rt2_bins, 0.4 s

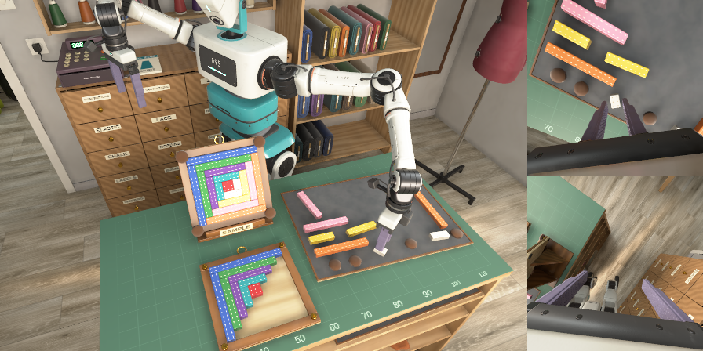R 424 -117 343, 0 0 -100, 0 -100 0, 128. L 113 727 55, 0 -1 -100, -99 -13 0, 34. Base. Camera 835 945 939, -51 -53 -68, -72 70 0

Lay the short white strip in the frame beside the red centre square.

0 128 128 128 128 128 128 0 127 129 124 128 129 129 186 128 128 128
